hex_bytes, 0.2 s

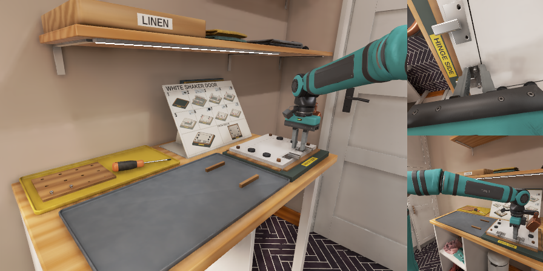R 361 297 830, 0 100 0, -70 0 71, 21. Base. Camera 352, 0 30 95, 100 -1 0

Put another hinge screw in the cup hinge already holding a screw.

8078007FD80E8037FFCF9800800800
